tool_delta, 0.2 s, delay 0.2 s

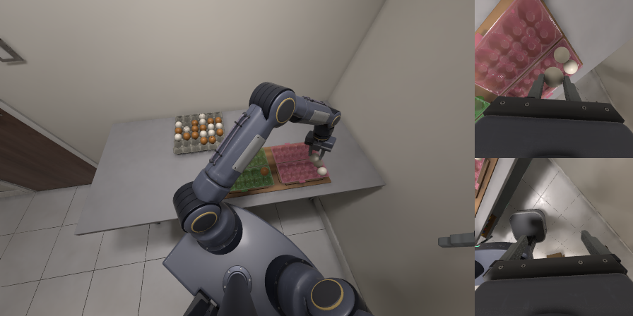R 527 412 -7, 0 100 0, 82 0 -57, 110. L 372 636 411, 18 97 -13, 79 -23 -57, 38. Base. Head 35 58. Camera 1567, 0 85 53, 100 0 0

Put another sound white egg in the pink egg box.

R500500500500500500500 L502504507500500501497 B500500500 E500500
